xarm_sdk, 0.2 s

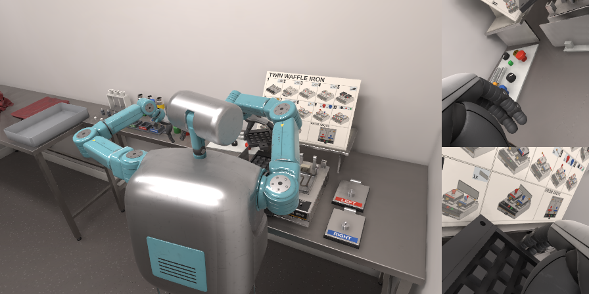R 566 -41 186, 0 0 -100, 45 -90 0, 96, tips 15 -18 120, 21 112 121, 4 112 123. L 489 339 169, 0 0 -100, -77 64 0, 29, tips 15 -25 125, 24 -68 125, 7 -69 125. Base. Camera -582 -371 909, 77 35 -54, 36 -93 -9
right.set_servo_cartesian([566.0, -40.9, 186.0, -179.9, -0.2, 26.4])
right.set_gripper_position(850)
right.move_thumb(15.4, -17.9, 120.0)
right.move_index(21.1, 111.7, 120.7)
right.move_middle(4.1, 111.9, 123.0)
left.set_servo_cartesian([488.7, 339.3, 169.3, 179.9, -0.2, -129.7])
left.set_gripper_position(253)
left.move_thumb(14.8, -25.0, 124.7)
left.move_index(24.1, -68.5, 124.9)
left.move_middle(6.5, -68.5, 125.1)
base.move(0.0, 0.0, 0.0)

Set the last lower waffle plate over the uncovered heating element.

right.set_servo_cartesian([565.4, -41.1, 187.6, -179.9, -0.2, 26.5])
right.move_thumb(15.6, 6.0, 124.9)
right.move_index(21.0, 94.8, 126.1)
right.move_middle(3.9, 101.8, 124.6)
left.set_servo_cartesian([488.2, 339.0, 170.0, 180.0, -0.1, -129.6])
left.set_gripper_position(256)
left.move_thumb(14.9, -25.0, 124.7)
left.move_index(24.0, -67.8, 124.8)
base.move(-8.5, 19.2, -6.8)
